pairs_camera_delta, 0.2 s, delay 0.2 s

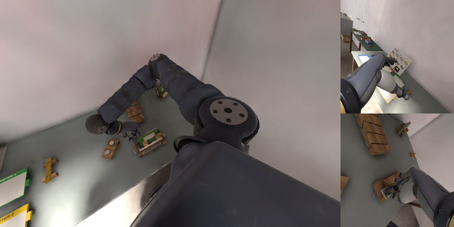R -192 122 594, 13 77 62, 48 -60 64, 18, tips 15 30 124, 24 62 126, 6 63 125, -10 43 56, -22 41 51. L -477 315 7, -22 -42 88, 97 -2 23, 96, tips 15 12 123, 21 -106 124, 4 -106 125, -13 -107 122, -28 -104 102. Base. Head -57 52. Camera 1490, 0 -62 -78

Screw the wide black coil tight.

R: position x=+0 y=+2 z=-1 rotation rx=+2.6 ry=+15.1 rz=+11.2 grip=-15 thumb thumb_x=+1 thumb_y=+8 thumb_z=-2 index index_x=-1 index_y=-5 index_z=-2 middle middle_x=+0 middle_y=-5 middle_z=-2 ring ring_x=+0 ring_y=+0 ring_z=+0 little little_x=+1 little_y=-1 little_z=+1 | L: position x=+0 y=+0 z=+0 rotation rx=+0.0 ry=+0.0 rz=+0.0 | base forward=+0 left=+0 turn_left=+0.0 | head pan=+0.1 tilt=-0.1
